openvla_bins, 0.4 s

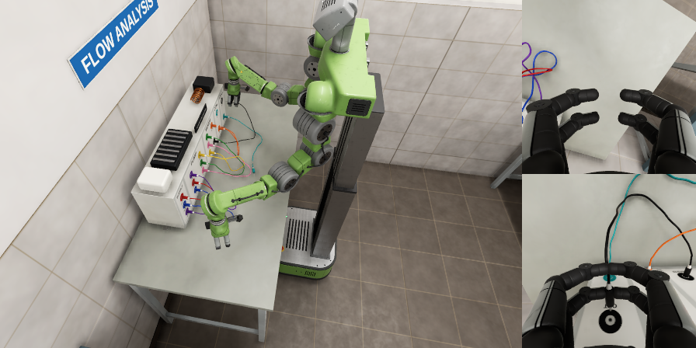R -158 -414 1766, -5 62 78, -17 77 -62, 0, tips 18 -6 131, 18 4 131, -18 11 129, -18 -11 129. L -156 257 1195, 0 62 78, 23 76 -61, 26, tips 18 21 131, 18 -21 130, -18 -21 131, -18 21 131. Base. Camera 1284, 0 -63 -78

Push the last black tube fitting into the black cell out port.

114 126 129 128 134 128 0 128 128 128 128 128 128 128 128 128 128 128 128 128 128 128 128 128 128 53 128 128 128 128 128 128 128 128 128 128 128 128 128 128 128
